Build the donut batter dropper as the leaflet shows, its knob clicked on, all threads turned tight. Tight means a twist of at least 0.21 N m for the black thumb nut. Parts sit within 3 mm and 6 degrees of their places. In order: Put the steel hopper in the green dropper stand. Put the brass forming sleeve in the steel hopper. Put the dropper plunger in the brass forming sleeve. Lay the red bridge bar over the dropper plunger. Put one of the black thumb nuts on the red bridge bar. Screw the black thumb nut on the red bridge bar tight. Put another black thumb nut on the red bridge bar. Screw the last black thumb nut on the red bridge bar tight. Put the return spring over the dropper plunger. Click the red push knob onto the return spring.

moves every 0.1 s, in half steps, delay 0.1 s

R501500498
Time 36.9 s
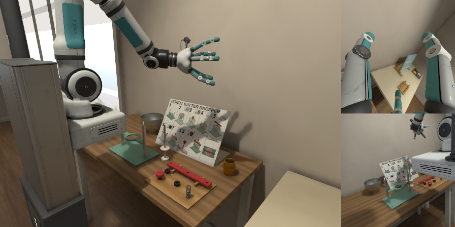C519 R543522471599507489487535407158t500410647i585472647m553573647r447573647l415472647e423447432

B496499500
B485495500
B470490500
B457486500
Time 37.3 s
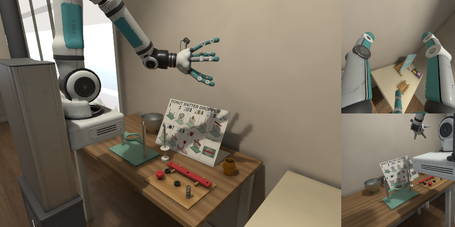C519 R541523466599507489487535407158t500410647i585472647m553573647r447573647l415472647e420447426

B449484501
B446483501
B448484500
B456486500
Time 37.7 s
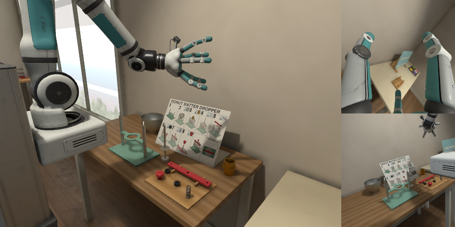C519 R528522440599507489487535407158t500410647i585472647m553573647r447573647l415472647e409447405

B468490500
B482494500
hold
R504502506
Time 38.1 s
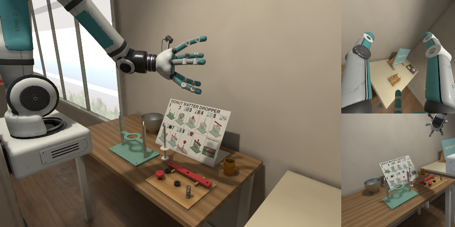C519 R525522434599507489487535407158t500410647i585472647m553573647r447573647l415472647e405447396

hold
hold
hold
hold
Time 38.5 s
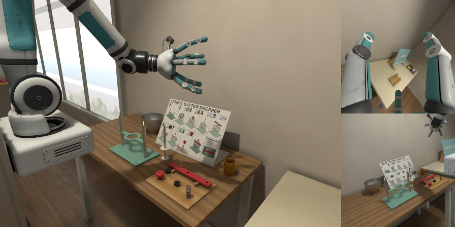C519 R525522435599507489487535407158t500410647i585472647m553573647r447573647l415472647e405447396

hold
hold
R490488517500496500500
R475478539502490501500
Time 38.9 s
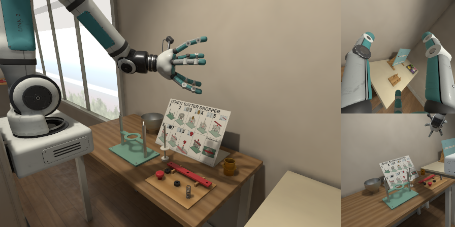C519 R524522436599507490488535407158t500410647i585472647m553573647r447573647l415472647e404447396

R458488564505482503500
R445506582509478504500
R442518594512476508500
R440526598516476512500
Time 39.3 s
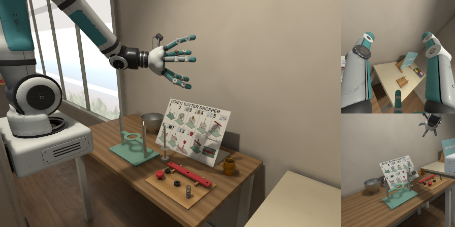C519 R511523457599512508502542409158t500410647i585472647m553573647r447573647l415472647e402447393

R439532599519478516500
R440534598522480519500
R442536598523480522500
R442538598523482522500
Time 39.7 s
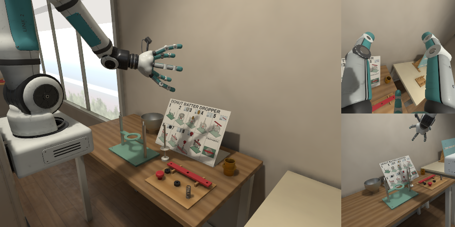C519 R498531479594523525508557418158t500410647i585472647m553573647r447573647l415472647e404447396

R441538596520484523500
R441540596517484524500
R442540597517486524500
R443540595516488526500
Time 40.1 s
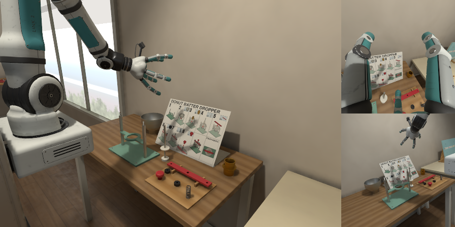C519 R484540501586534538505568427158t500410647i585472647m553573647r447573647l414472647e407448406

R443542595516490527500
R442544594516490527500
R442546592514492527500
R446550589512496526500
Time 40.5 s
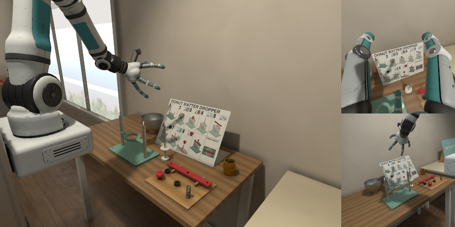C519 R473549520577545546495575434158t500410647i585472647m553573647r447573647l415472647e409451419

R446554589512498526500
R446556589510498525500
R448560586509500527500
R451566583509502527500
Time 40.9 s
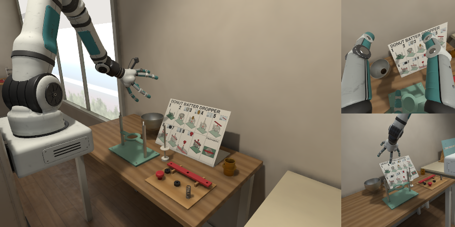C519 R459565543566556549478578441158t500410647i585472647m553573647r447573647l415472647e409458436

R453570579508504526500
R455576576508506526500
R459582571506508525500
R463590567504508524500
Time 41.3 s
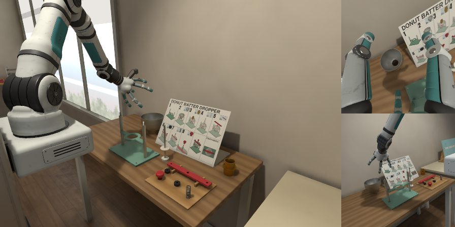C519 R451580558559565549463575445158t500410647i585472647m553573647r447573647l415472647e408470453

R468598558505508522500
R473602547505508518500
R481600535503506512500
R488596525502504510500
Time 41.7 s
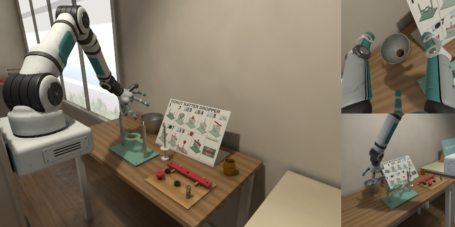C519 R444606571552572547448570450158t500410647i585472647m553573647r447573647l415472647e407486468

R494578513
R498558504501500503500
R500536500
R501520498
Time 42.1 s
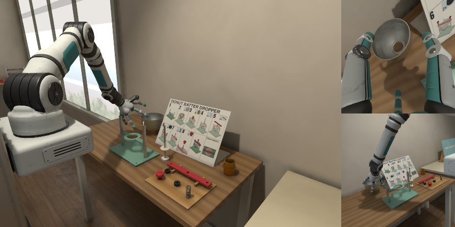C519 R443617572551573546447569451158t500410647i585472647m553573647r447573647l415472647e408496474

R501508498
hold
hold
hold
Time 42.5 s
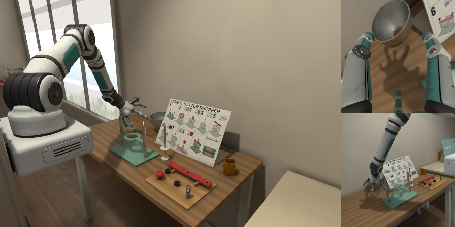C519 R443619572551573547447569451158t500410647i585472647m553573647r447573647l415472647e408497475

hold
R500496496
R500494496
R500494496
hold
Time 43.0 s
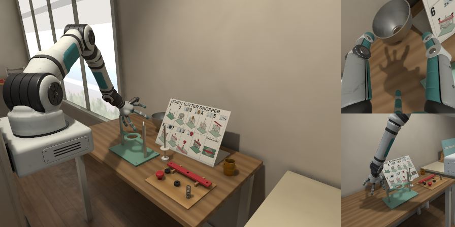C519 R443618572551573547447569451158t500410647i585472647m553573647r447573647l415472647e408497474

hold
R504470500500504500500
R510446503500510500500
R523446511500516500500
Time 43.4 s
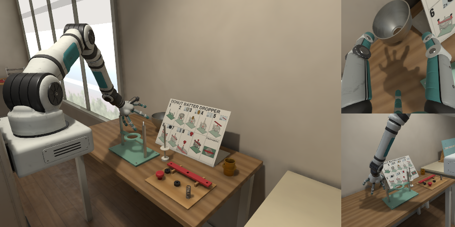C519 R444614573552572546446569452158t500410647i585472647m553573647r447573647l414472647e408494473

R538466523500518500500
R550500531500522500500
R553526532501522498500
R540540524501518498500
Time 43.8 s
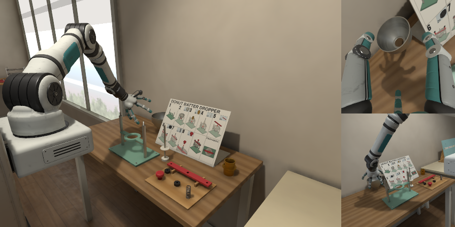C519 R453611578558573537439569460158t500410647i585472647m553573647r447573647l414472647e411502477

R525540512503514499500
R512532503503508499500
R506520501
R503506499
